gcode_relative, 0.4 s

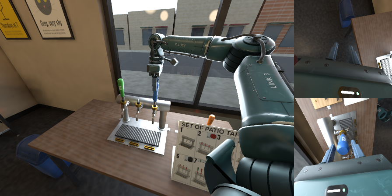R 509 -325 391, -1 0 -100, -71 71 0, 50. L 499 402 386, 51 19 -84, 33 -94 -1, 32. Base. Head -29 30. Camera 108 -44 605, 75 -42 -51, -49 -87 0

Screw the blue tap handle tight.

T1 G91 G1 X0.1 Y0.1 Z0.4 A0.5 B0.0 C44.4 S50.1
